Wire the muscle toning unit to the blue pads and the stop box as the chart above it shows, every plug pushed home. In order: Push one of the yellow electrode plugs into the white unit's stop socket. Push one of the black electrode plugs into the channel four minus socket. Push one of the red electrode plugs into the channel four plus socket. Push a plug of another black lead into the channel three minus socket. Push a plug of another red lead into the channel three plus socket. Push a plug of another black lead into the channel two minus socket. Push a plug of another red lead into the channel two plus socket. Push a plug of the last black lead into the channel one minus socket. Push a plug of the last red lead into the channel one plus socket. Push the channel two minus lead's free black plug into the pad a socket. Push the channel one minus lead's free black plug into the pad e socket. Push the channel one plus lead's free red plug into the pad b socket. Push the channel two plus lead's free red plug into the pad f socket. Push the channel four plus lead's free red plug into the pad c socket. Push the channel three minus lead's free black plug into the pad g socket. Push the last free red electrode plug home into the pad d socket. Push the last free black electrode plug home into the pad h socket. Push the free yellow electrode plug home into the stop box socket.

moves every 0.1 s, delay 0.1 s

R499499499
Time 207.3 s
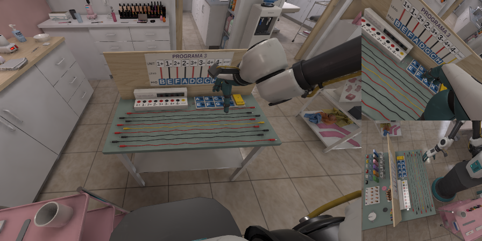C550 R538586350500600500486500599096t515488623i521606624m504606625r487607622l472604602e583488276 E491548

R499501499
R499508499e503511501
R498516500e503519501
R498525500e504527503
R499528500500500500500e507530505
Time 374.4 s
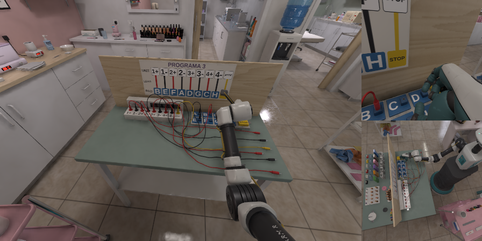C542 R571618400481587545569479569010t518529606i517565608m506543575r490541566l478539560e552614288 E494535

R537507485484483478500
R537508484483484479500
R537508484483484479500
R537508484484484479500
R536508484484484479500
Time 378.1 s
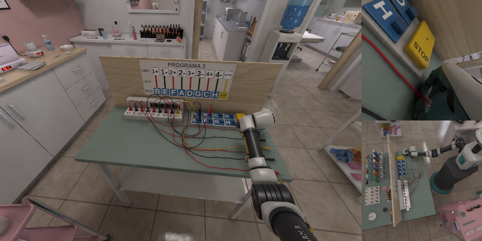C542 R608642383537593493519500598000t518536605i519557607m506543572r490541564l479539558e567611287 E494535

R499483499501501501500t504526482i506475480m500500497r500500497l501501497
R499471500505504505500t504524484i506476481m500500497
R497465502511509511500t503520487i505478484m500500497r500500497l500500498
R496468502516513517500t503516490i504481487m500500497l500500498
R495471502518514520500t503513493i504484490m500500497r500501497l500500498
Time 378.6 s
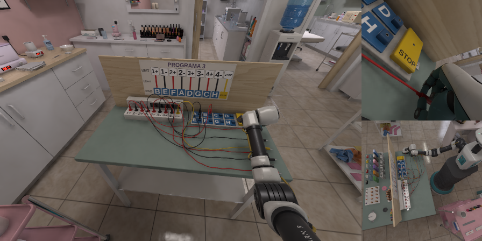C542 R607633384527596500528492596000t517538605i519557607m506543568r490541560l479540554e571610286 E494535

R493473502518515521500t503516490i504481487m500500497r500501497l500501498
R488475504518515521500t503519488i505479485m500500497l500501498
R478479505519515521500t503515491i504482488r500501498
R465484506519515520500t502511494i503486491m500501498r500501498l500501499
R452489508519515521500t502510495
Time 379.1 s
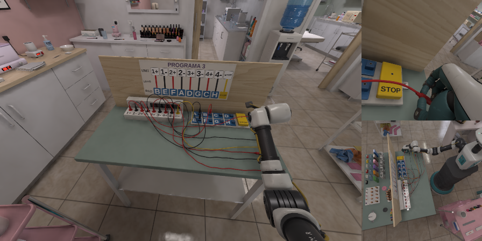C542 R599621387495595529557478579000t517537605i519557607m506543563r490542556l478541551e573614281 E494535

R444492510518515521500m500502499r499501499
R439494511518515521500
R437495511519515521500
R437495511519516521500
R438495511519515521500
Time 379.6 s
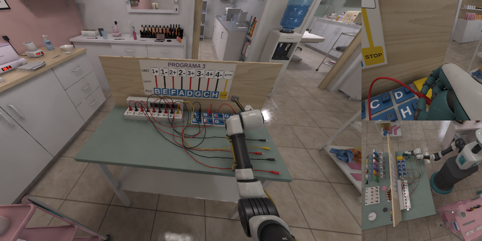C542 R570618394476575562583482553000t517536605i519557607m506546562r489543555l478542550e549622279 E494535

R444502515518515520500
R454514521516514518500
R468521523514511515500t502513493i503485490
R481522520510507510500t502513494
R492516513506504506500t503516492i504483488m500500501
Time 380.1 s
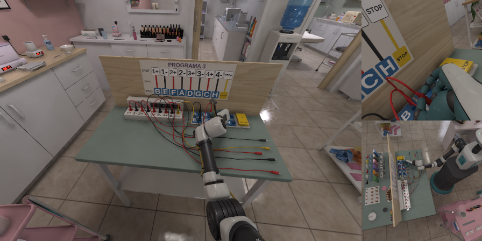C542 R547622405475547585595498530000t518536605i519557607m506546562r489543555l478542550e533620280 E494535

R498506506t502512494i503486490
Rt502511495i503487491
R500498499
hold
hold
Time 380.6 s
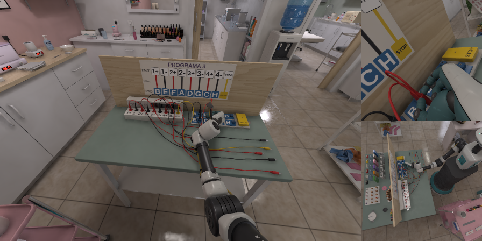C542 R546626408475543587596500527000t518536605i519557607m506546563r489543555l478542550e533620281 E494535

hold
hold
hold
hold
hold
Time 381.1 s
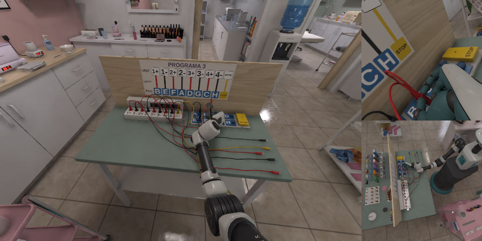C542 R546626408475543587596500527000t518536605i519557607m506546563r489543555l478542550e533620281 E494535

hold
hold
R500500501503500501500
R500502502506500502500
R500503501
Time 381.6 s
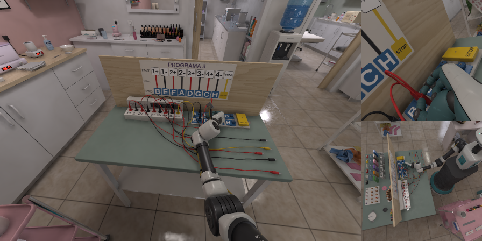C542 R546626409475540588596500527000t518536605i519557607m506546563r489543555l478542550e534620281 E494535

R499502500
R499501499
R499501499t502514493i503487492
R499500498
R499500498
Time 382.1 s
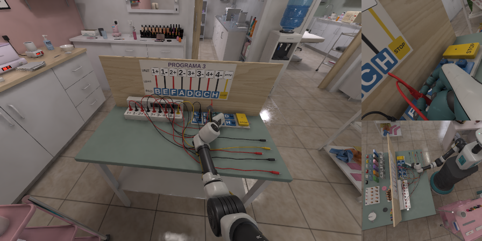C542 R546628409475538589596500527000t518536605i519557607m506546563r489543555l478542550e534620281 E494535

R499500497
R499500497
R499500496
R500500496
R500501494
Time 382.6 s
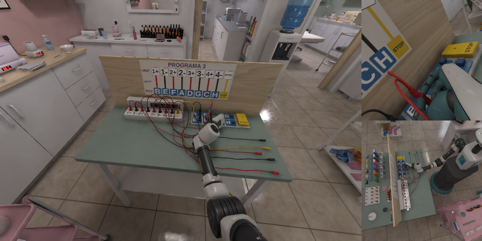C542 R546628408475538589596500527000t518537605i518557608m506546563r489543555l478542550e534621280 E494535

R501502493t502516491i504484490
R501505494t502519488i504481487
R500506496t503522485i505479484
R500506497500500500500t503525483i506476482
Rt504527480i506474478
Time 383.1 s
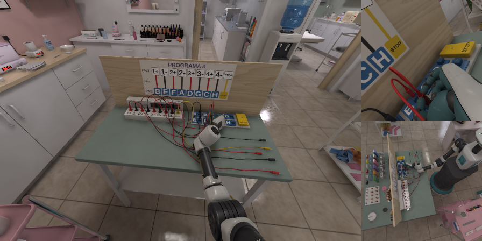C542 R546630407474537589596500527000t518537605i519557608m506546563r489543555l478542550e535622278 E494535

Rt504527479i507473477
hold
hold
R499501498t501515491i503484490
R499499498t500499500i500499500
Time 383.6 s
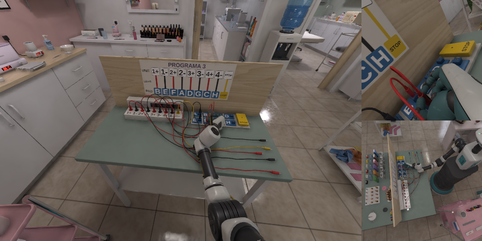C542 R547630407474537589596500528000t518537606i519557608m506546563r489543555l478542550e535622278 E494535

R499497499t500498500i500502500
R500495499498500499500t500496501i499504500
R500491499496500498500t500496500i499504499
R499488499493500498500i500503500
R499489499492500498500t500499499i500502500m500499502r500499501l500499501
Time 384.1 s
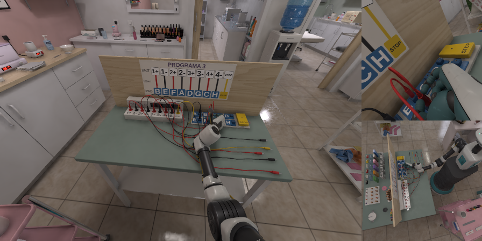C542 R547628406475541588596500527006t518532606i518561608m506546563r489543555l478542550e534621279 E494535

R499492498493500498500m500499505r501497503l501497503
Rt499500500m500500506r500500505l500499504
R499496499m500500506r500499504l501499503
Rm500500505r500499506l501500505
Rm500499504r500499505
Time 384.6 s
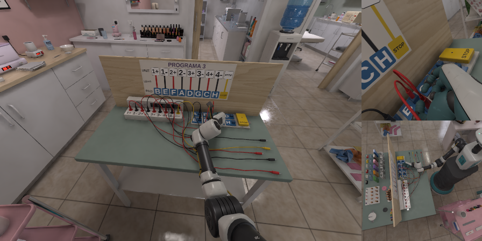C542 R547626406476548584596500527007t518532606i518563608m506545570r490541561l478540555e532620280 E494535

Rm500499503r500500504l500500504
hold
Rr500500501
R500499498
hold
hold
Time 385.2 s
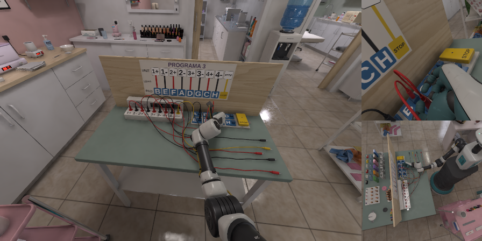C542 R547626406476548584596500527006t517532606i518563608m506543574r490540566l478539559e533620280 E494535

R499498499
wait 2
Rt500504501i500494500
hold
Rt500504500i501494499
Ri501494500
Ri501495500
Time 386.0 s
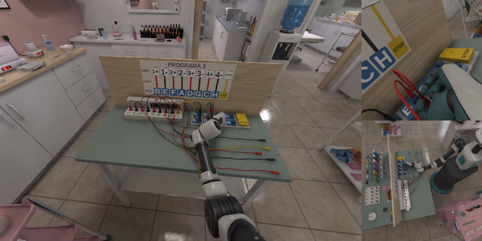C542 R547626406476548584596500527000t517536606i519557608m506543574r490540566l478539559e533620280 E494535

Rt500496500i500495499
Rt501502498i501496497
Rt501510494i502490493m500500498r500500498l501500498
Rt502517490i503485489m500500497r500500497
Rt502519489i503483488m500500497r500500497l501500497
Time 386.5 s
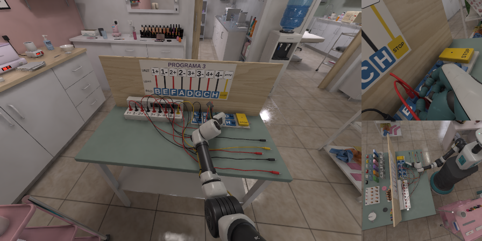C542 R547626406476548584596500527000t518535606i520553608m507544573r490540565l479539558e532620280 E494535

R499500499500500499500m500500497r500500497
R499503499m500500497r500500497l501500498
R499507499500500498500t503519489i504482487m500500497r500500497l500500498
R499511499500500498500m500500497r500500497l500500498
R500514499500500498500
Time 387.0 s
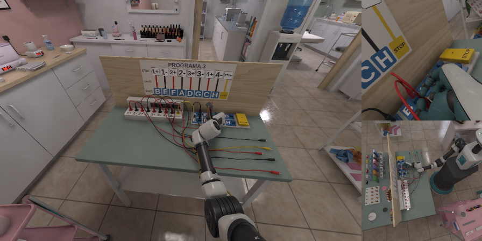C542 R547627407477547585596498528000t518537606i519552608m507544568r490540560l479539555e533620281 E494535

R500515498499500498500m500500497r500501497l500501498
R500518498499500498500
R500520497499500498500
R500520497498500498500m500501498r500501499l500501499
R498517497
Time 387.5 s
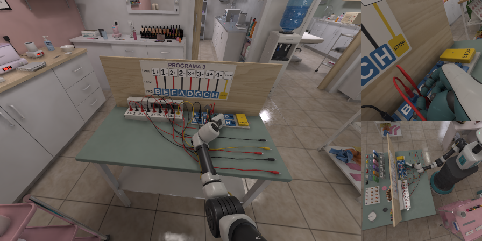C542 R547629408478546586596494528000t519537604i519552607m507544564r490541557l478540552e534620281 E494535

hold
Rr499501499l500501499
hold
R499516497t501517492
R499513498498501501500t500511495i502490493m500500502r500500502l500499501
R500508498497501503500t499500500i500503499m500499507r500499506l501498505
R500504497497501504500t498492503i498512500r501497506
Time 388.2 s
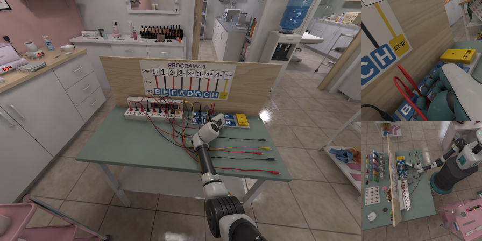C542 R547629408478547585596495528000t519538604i520553607m507544564r490542557l478541552e533620281 E494535

R501498496498500503500t498490504i498512501m500499508r500499507
R503493489499500502500t498490504i498512502m500500506l500500502
R505483481499499500500t500497500i499505501m500500502r500501503
R507470474493496494500i500500501m499500501r500500502l500500502
R509460470487492488500i500498500
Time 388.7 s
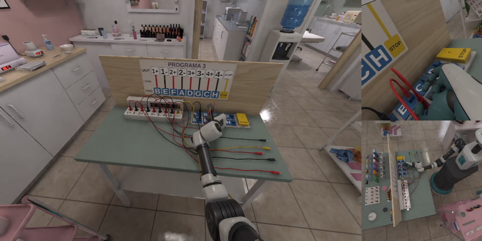C542 R548626401476550583596499528012t517528607i517567608m507543573r490540565l478540557e533623276 E494535

R516462466483489484500t500501499m500500501
R523476460481487482500l500500501
R531490455479487481500
R536501452479487480500
R538506451479487480500l501499501
